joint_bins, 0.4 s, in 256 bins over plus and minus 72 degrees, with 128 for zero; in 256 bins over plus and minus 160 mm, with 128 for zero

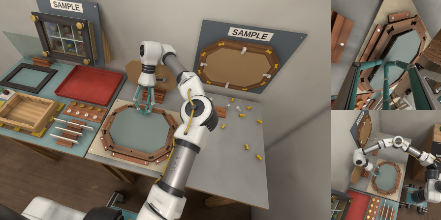R joints 123 15 -116 58 -45 108 39, 576 -35 907, -52 0 -86, -86 -1 52, 6, tips 0 -17 202, 4 5 198, -4 4 198. Torso joints 172. Base. Camera 186 -238 1583, 53 13 -84, 25 -97 1

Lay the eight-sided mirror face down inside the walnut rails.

129 129 128 131 128 127 130 0 128 128 128 128 128 128 128 128 128 128 128 128 128
